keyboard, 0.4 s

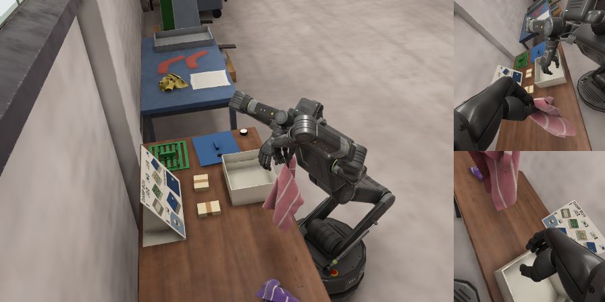R 126 1140 1470, 0 100 0, -72 0 -69, 36, tips 15 21 124, 21 73 125, 4 73 125, -12 73 121, -27 75 110. L 155 922 1222, 0 100 1, 56 1 -83, 0, tips 16 -39 125, 20 -51 126, 3 -48 126, -13 -48 122, -28 -49 109. Base. Camera 1356, -4 58 81, 100 7 0

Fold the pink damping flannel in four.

R> a1 w2 L> a1 w1
